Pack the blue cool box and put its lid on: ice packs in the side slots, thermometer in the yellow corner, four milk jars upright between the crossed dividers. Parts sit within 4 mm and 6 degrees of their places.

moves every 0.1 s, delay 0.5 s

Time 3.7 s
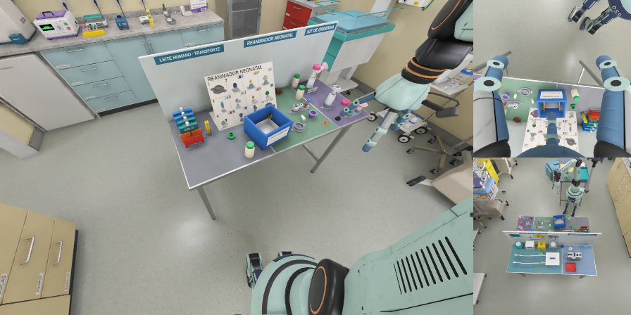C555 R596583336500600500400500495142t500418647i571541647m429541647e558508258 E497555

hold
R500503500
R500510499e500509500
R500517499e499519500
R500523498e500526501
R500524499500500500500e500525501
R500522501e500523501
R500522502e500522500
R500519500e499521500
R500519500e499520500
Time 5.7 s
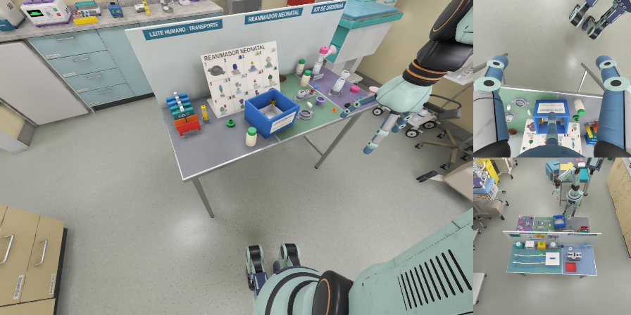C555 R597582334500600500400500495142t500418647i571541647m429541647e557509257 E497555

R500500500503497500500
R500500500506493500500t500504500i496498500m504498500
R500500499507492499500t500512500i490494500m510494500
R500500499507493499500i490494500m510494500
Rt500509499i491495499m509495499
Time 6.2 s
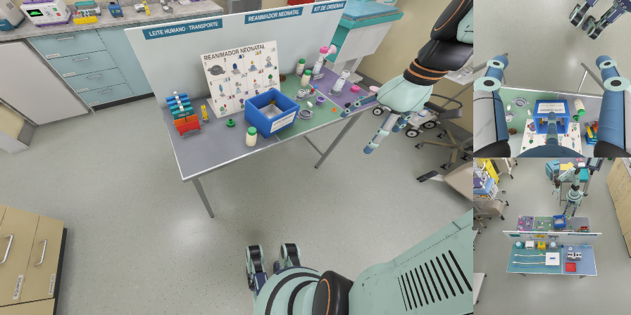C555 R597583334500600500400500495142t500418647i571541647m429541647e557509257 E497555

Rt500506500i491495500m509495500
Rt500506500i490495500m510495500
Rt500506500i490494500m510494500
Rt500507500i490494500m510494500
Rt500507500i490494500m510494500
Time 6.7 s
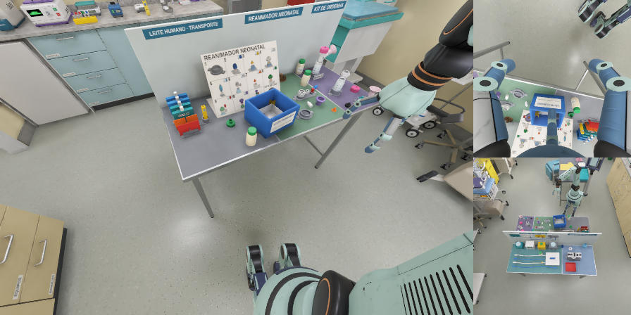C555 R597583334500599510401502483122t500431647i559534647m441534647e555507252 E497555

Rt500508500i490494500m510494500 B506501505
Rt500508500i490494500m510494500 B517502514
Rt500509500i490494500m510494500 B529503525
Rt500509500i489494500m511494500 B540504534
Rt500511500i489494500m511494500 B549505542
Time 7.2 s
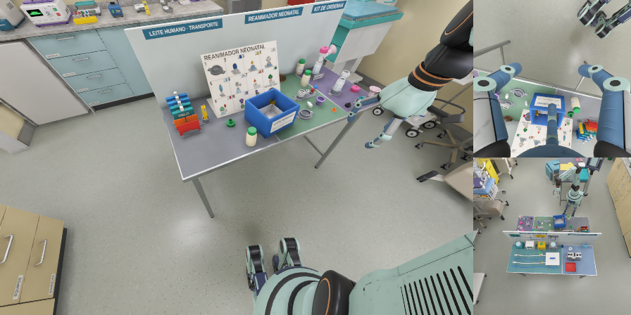C555 R597583334500599510401502484092t500441647i544526647m456526647e555507252 E497555

Rt500512500i489494500m511494500 B556507548
Rt500512500i495497500m505497500 B561508553
Rt500512500i495497500m504497500 B564508555
Rt500512500 B565509556
Rt500506498i490494496m510494496 B563509555
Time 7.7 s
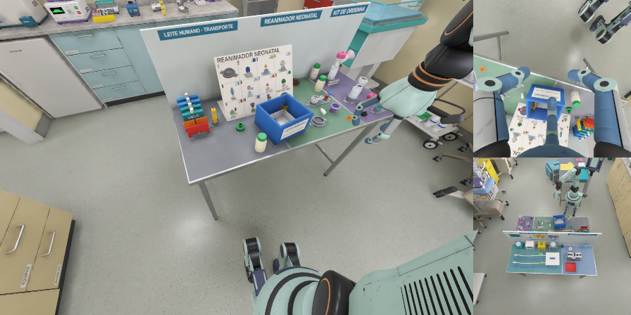C555 R597583334500599511401502484058t500455647i529517647m471517647e555507252 E497555

Rt500504500i499500500m501500500 B559508552
Rt500502500 B552506546
R500500498 B544505538
B535504530
Ri501500500 B525503521
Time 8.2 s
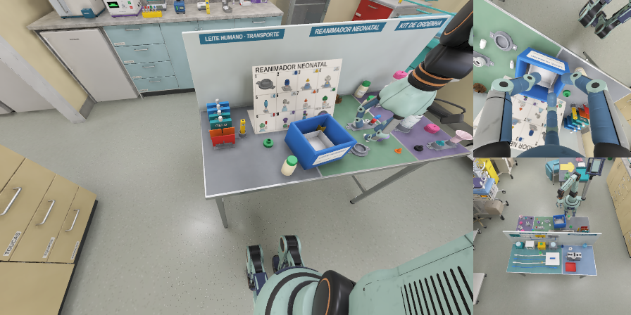C555 R597583334500599510401502484032t500474646i520511646m480511646e555507252 E497555

B513501511
hold
hold
hold
hold
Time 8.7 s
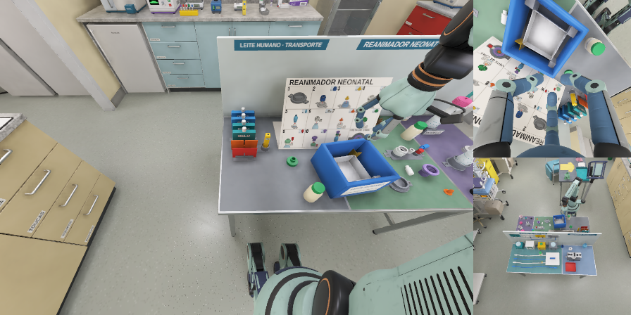C555 R597583334500599510401502484033t500475646i521512647m479512647e555507251 E497555

hold
hold
R498500501
R487504506501498500500
R474508513503497500500
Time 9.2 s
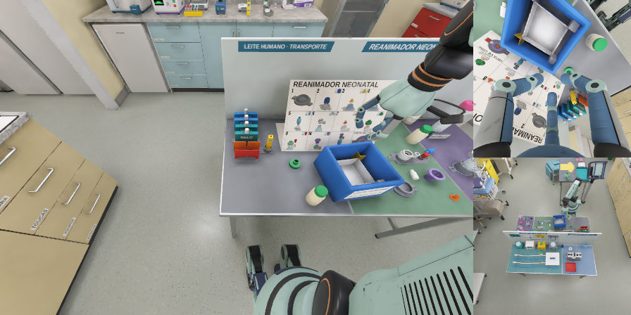C555 R597583334500599510401502484033t500475646i521512647m479512647e555507252 E497555

R459512520505495499500
R449515525506494499500
R443518527506493499500
R441518529506493499500
R441518529506493499500
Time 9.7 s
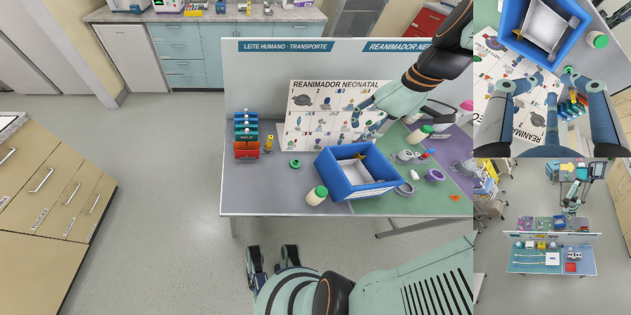C555 R591585337500599512402502481033t500475646i521512647m479512647e554507251 E497555

R441518529507493499500
R442518529507493499500
R441518529507493499500
R442518529507493499500
R441518529507493498500
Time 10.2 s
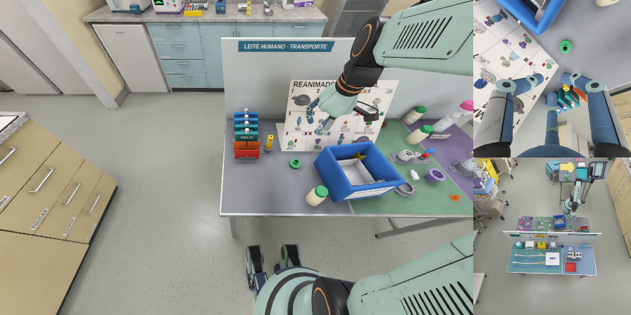C555 R561593351501597522405508470033t500475646i521512647m479512647e554508254 E497555

R443519529507493498500
R448521526506494498500
R462522519505496499500
R477522512503497500500
R491513505
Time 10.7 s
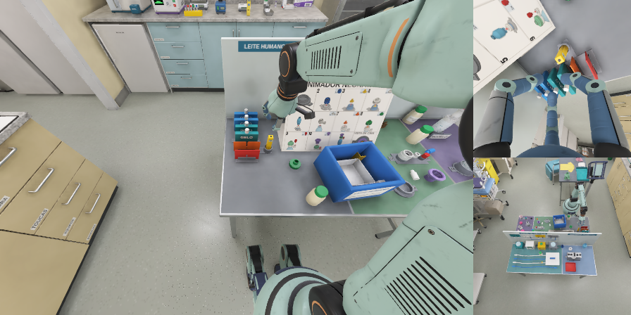C555 R529603367501594534410515460033t500475646i521512647m479512647e549512267 E497555

R498505501501499500500
hold
hold
R500513498
R499526496
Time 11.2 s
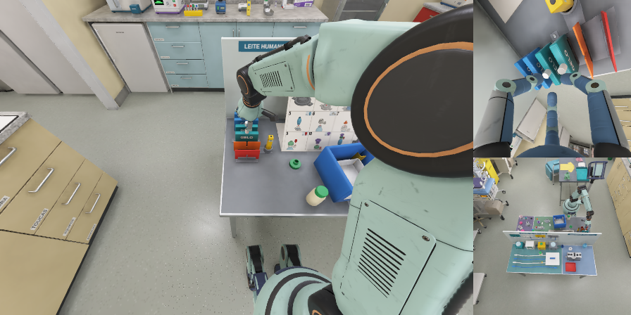C555 R511613375500592540413520454033t500475646i521512647m479512647e542518277 E497555

R498530497
R499525499
R500515500
hold
hold
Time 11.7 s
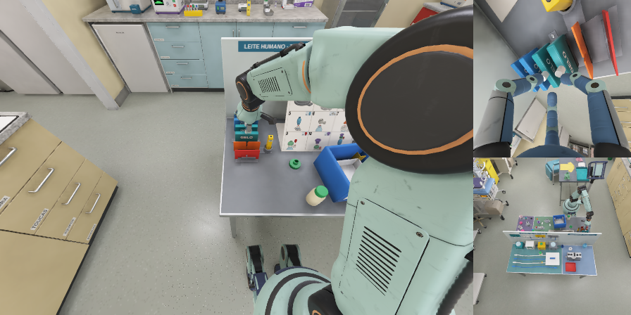C555 R511619374500591540414520454033t500475646i521512647m479512647e541519279 E497555

Rt500505500i494497500m506497500
Rt500503500i498499499m503498499
Rt500507498i491494496m510494496
Rt500504500i496497500m505497500
Ri498499501m502498501
Rt500502501i499500501m496502501
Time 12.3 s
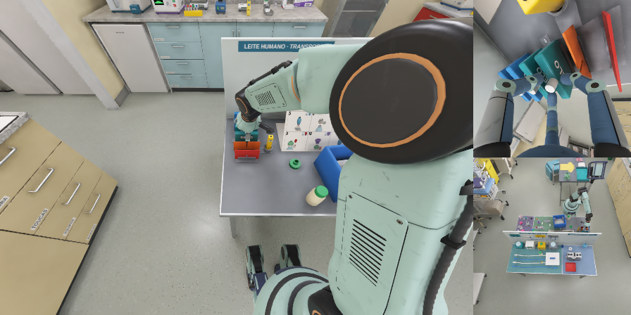C555 R511626374500591541414520454033t500476646i521512647m479512647e540521281 E497555

Rt500504500i497499500
Rt500503499i496498498m505497498
Rt500508496i489493494m515492494
Rm514492494
Rt500509495i488493493m513493493
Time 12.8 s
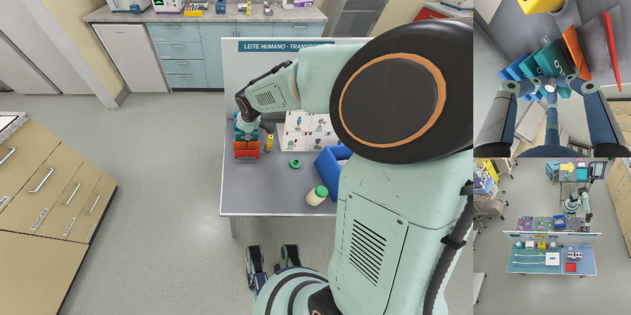C555 R511625374500591541414520454018t500482646i514508646m486508647e540521281 E497555

Rt500510495i486493492m514492493
hold
R500500500t500510495i486492492m514492492
Ri485492491m515492491
R500498500t500511494m515491491
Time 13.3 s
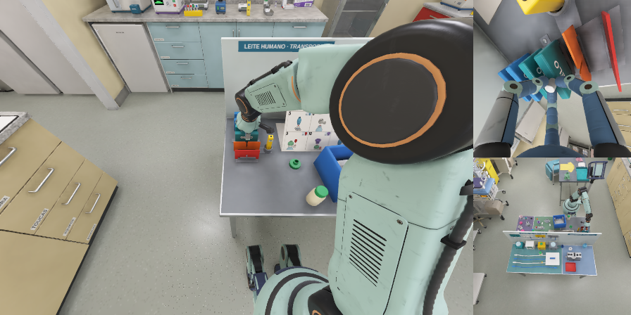C555 R511626374500592540413520454014t500485646i513507646m487507646e540521281 E497555

R500487500i484491491
R501472500t500512494i483491490m517490490
R503457499500502500500t500514493i481490488m519489488
R507447497499505501500t500514492
R517442494497509501500i484491489m519488487
R528443490496513501500
R537455487495516501500
R545468484495518501500
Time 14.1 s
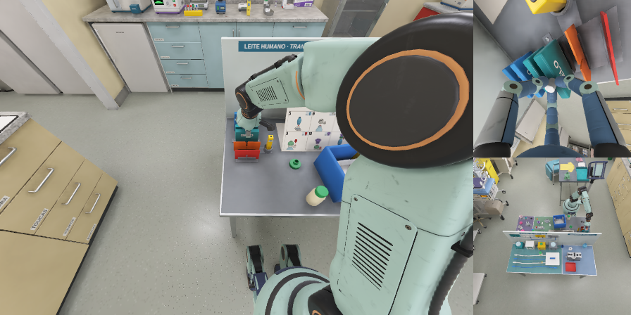C555 R511620374500592540414520454013t500485646i512506645m488507646e541519279 E497555

R553483482495519500500
R559494480495520499500
R562499479495521499500
R563499479496521498500i484491490m518487487
R563499479496522497500
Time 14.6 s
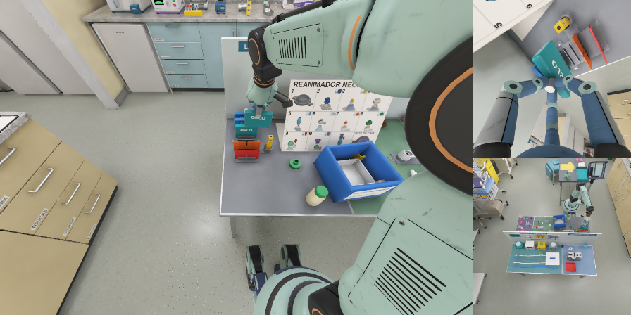C555 R525590369506594534405516473012t500485645i511505645m488507646e548512266 E497555

R562500479497522497500
R562500479497521497500
R562500479498521496500
R562500479498521495500
R562500479498521494500
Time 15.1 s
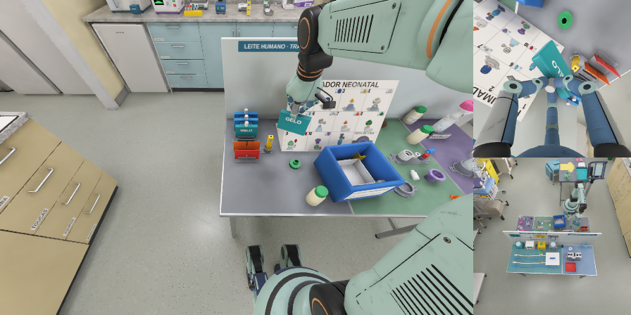C555 R554587359516596523401515505012t500485645i511505645m488507646e552509259 E497555

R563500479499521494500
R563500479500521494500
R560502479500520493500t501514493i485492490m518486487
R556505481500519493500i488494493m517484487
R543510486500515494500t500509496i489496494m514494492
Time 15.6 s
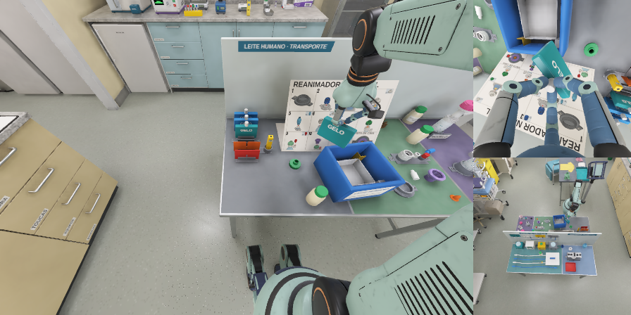C555 R591587347529595509413522545012t500485645i511505645m488507645e556509258 E497555

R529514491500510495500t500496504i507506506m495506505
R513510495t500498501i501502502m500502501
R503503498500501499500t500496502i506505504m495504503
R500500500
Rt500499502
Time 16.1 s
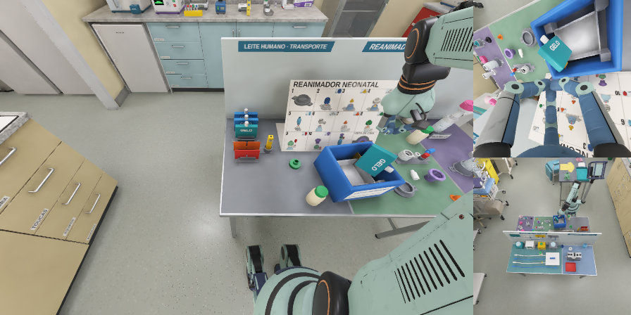C555 R623588336539592497437529572000t500490643i505501641m494501642e560511263 E497555

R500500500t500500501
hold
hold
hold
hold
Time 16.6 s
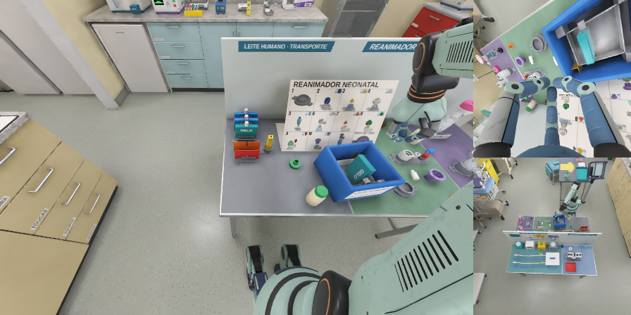C555 R628591334542591494443531576010t500487646i511506646m489506646e561511264 E497555

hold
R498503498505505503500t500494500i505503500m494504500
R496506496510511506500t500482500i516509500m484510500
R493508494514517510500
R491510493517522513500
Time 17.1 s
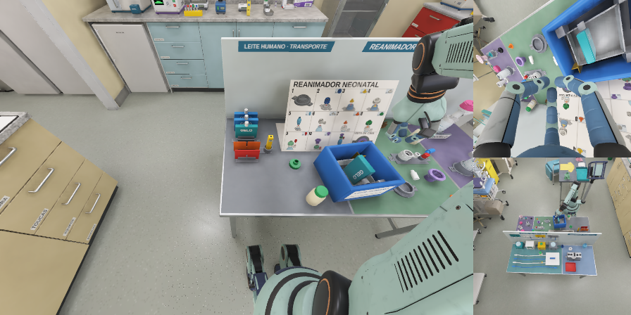C555 R628591334542591494443531576011t500487647i512507646m488506646e561511264 E497555

R490512491518525515500
R489513491518526517500
R489513492516526518500
R490513492515526520500
R491512493513524519500
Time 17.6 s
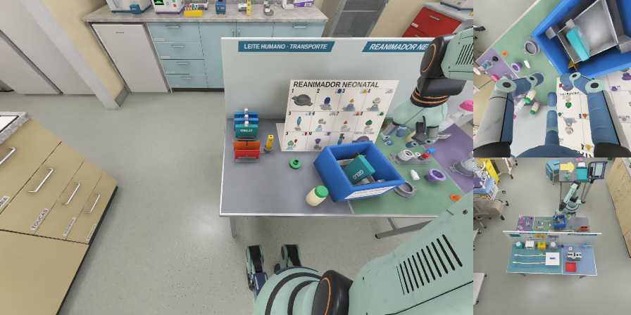C555 R625594333531595502456512589042t500470647i525514646m475514646e560510260 E497555

R492512493511522518500
R494511495507517515500
R497510497504511511500
R497514498502505505500
R498517498501502502500
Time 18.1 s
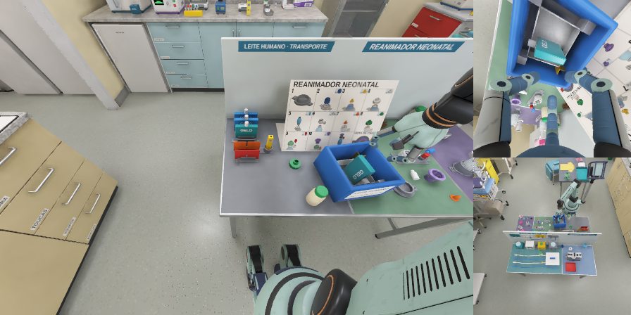C555 R619601329505597523506477597047t500469647i527516646m473516646e559508255 E497555

R499511499
R500504500
hold
hold
R500510499500500499500
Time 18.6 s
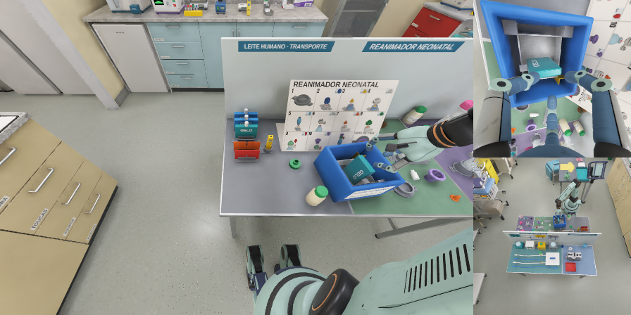C555 R616608327492594533533472590047t500469647i527516646m473516646e562509257 E497555

R500520499
R500522500
R500520500
R501518500
R500515500
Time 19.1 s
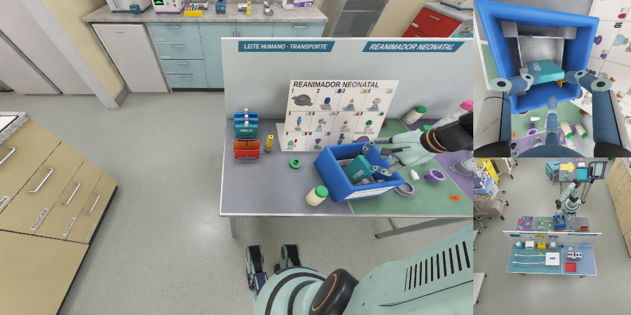C555 R616611327493594533533471590047t500469647i527516646m473516646e562509257 E497555

R500509500
hold
hold
Rt500506500i495497500m504497500
Rt500512500i490494500m509494500
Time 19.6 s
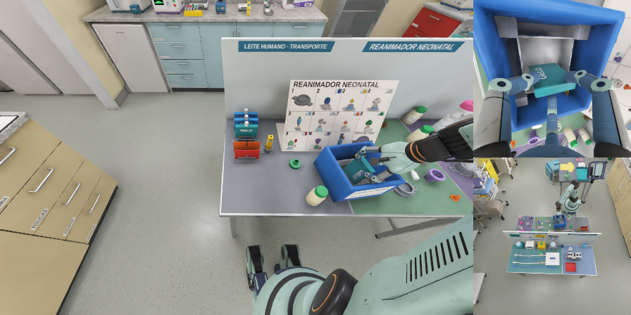C555 R616622326493594533533471590047t500469647i527516646m473516646e566511261 E497555

Rt500512500i490494500m509494500
Rt500505500i490495500m510495500
Rt500503500i495497500m501500500
Rt500502499i498499499m501499499
Rt500509496i491495495m510494495
Rt500515493i483491490m520488490
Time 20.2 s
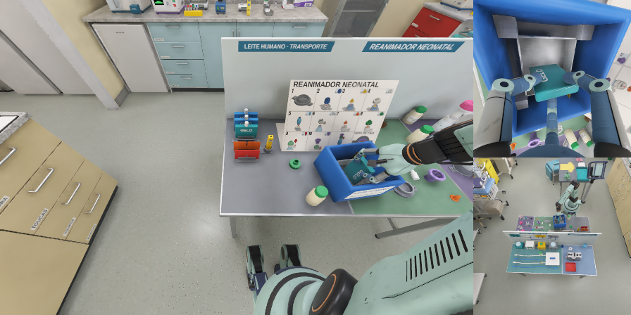C555 R616622326493594533533471590033t500477647i521512647m478512646e567511262 E497555

Rt500518491i479490487m525486485
Rt500515492i482494490m524485485
Rt500512494i485500493m525483484
Ri488504496m522481486
Ri487506497m521481486
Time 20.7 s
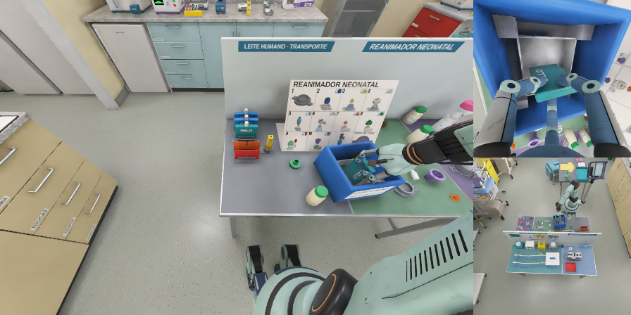C555 R616622326493594533533471590022t500483646i515507645m480511647e567511262 E497555

R500498500t500512493i485505494m527477480
R500487500t499514493i483504493m529476478
R500472499t499514492i482505492m527477480
R499457499t499514492i482506492m526477480
R498447500500500499500t499514492i482507493m526476480
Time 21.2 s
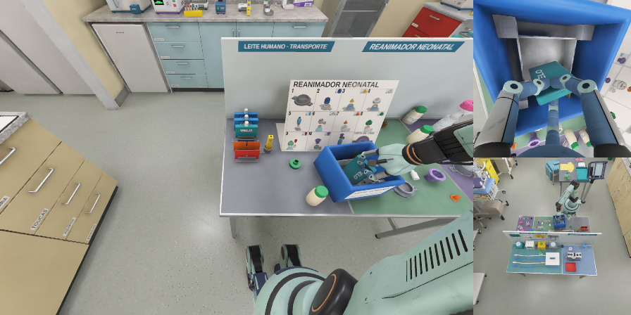C555 R616623326493594533533471590014t500488644i509500641m482513646e567511262 E497555

R494445505500497495500t499513492
R486449511500494491500t499513492i483507493m528477479
R472461523499489485500t500514491i484493488m531484481
R459475533498486480500
R449489537497484477500
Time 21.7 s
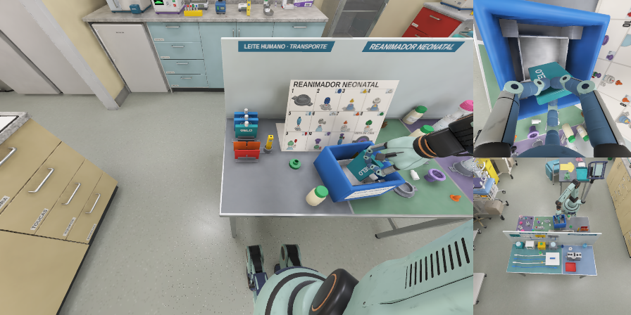C555 R616608326493594533533471590013t500489644i508500642m480512647e560508255 E497555

R445498535497483476500
R442503529495482475500i483497490m526480482
R438504523494482474500
R436506515492482474500t500514492i483499490m524478483
R434508506490482473500
